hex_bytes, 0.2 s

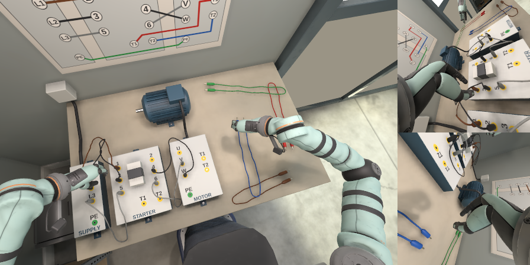R 189 645 262, 1 87 49, -100 0 1, 10, tips 13 23 105, 13 55 105, 6 36 62. L -260 603 61, 0 100 1, -67 0 -74, 10, tips 13 -23 104, 13 -55 106, 6 -37 62. Base. Camera 781, 6 94 33, 100 -6 0

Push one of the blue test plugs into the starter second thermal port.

87F70C9E67D563B7C2DFD800800800800800800800800800800800800800800800DFB800800800800800800800800800800800800
